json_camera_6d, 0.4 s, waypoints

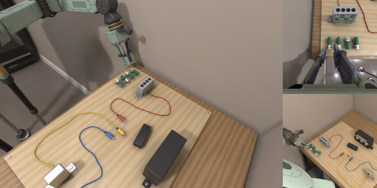R -64 -168 748, 31 82 48, -62 56 -55, 22. Base. Camera 530, 9 -64 -76
{"arm": {"position": [-0.064, -0.168, 0.748], "rotation": [0.719, 0.127, -0.683, -0.620, 0.561, -0.548], "gripper": 0.022}, "base": [0.000, 0.000, 0.000]}

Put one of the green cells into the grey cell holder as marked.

{"arm": {"position": [-0.062, -0.162, 0.753], "rotation": [0.721, 0.128, -0.681, -0.618, 0.564, -0.548], "gripper": 0.022}, "base": [0.000, 0.000, 0.000]}
